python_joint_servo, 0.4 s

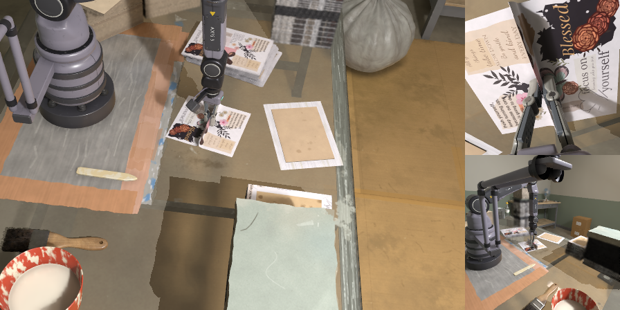R joints 5 59 118 -1 3 -81, 365 -30 21, -1 0 -100, -97 23 1, 3. Camera 429 -1040 1094, 1 64 -77, 99 9 8
arm.servo_j([0.081, 1.031, 2.060, -0.012, 0.056, -1.410])
arm.gripper.move(0.003)

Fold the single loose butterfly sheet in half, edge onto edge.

arm.servo_j([0.084, 0.984, 2.033, 0.046, 0.189, -1.472])
arm.gripper.move(0.000)
